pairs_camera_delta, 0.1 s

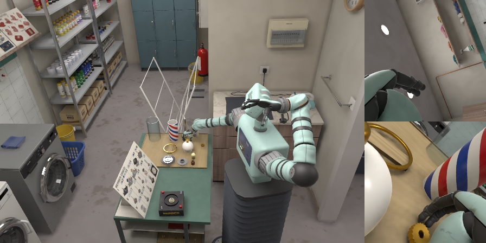R 42 153 2334, 6 82 57, -90 -20 38, 42, tips 13 12 104, 20 66 105, 5 67 105. L 274 -23 1108, -69 59 -41, 71 66 -24, 81, tips 13 10 103, 18 -89 104, 3 -90 105. Base. Camera 2340, -6 -82 -57

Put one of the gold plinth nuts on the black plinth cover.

R: position x=+0 y=+0 z=+0 rotation rx=+0.1 ry=+0.0 rz=+0.0 grip=-1 thumb thumb_x=+0 thumb_y=+3 thumb_z=+0 index index_x=+0 index_y=-2 index_z=+0 middle middle_x=+0 middle_y=-3 middle_z=+0 | L: position x=+0 y=+0 z=+0 thumb thumb_x=+0 thumb_y=+0 thumb_z=+0 index index_x=+0 index_y=+0 index_z=+0 | base forward=+0 left=+0 turn_left=+0.0
